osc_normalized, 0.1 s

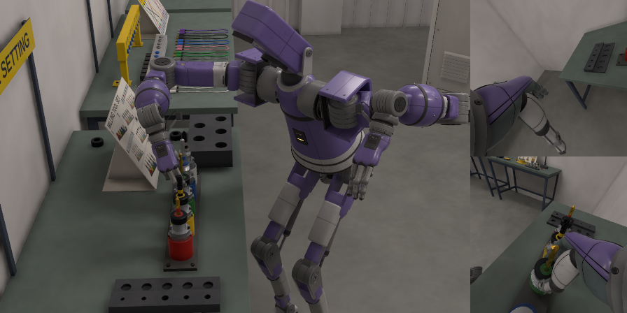R 469 -145 157, -37 9 -93, 64 75 -18, 43, tips 15 17 124, 24 75 125, 6 75 125, -10 42 56. L 335 429 322, 0 0 -100, -99 -17 0, 96, tips 15 12 123, 21 -106 124, 4 -106 125, -13 -107 122. Base. Camera 1569 1148 1217, -62 -60 -50, -69 73 -1

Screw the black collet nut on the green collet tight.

[-0.006, 0.000, -0.001, -0.003, -0.006, -0.276, 0.41, 0.000, 0.000, 0.000, 0.000, 0.000, 0.000, 0.000, 0.000, 0.000, 0.000, 0.000, 0.000, 0.000, 0.000, 0.000, 0.000, 0.000, 0.000, -1.00, 0.000, 0.000, 0.000, 0.000, 0.000, 0.000, 0.000, 0.000, 0.000, 0.000, 0.000, 0.000, 0.000, 0.000, 0.000]
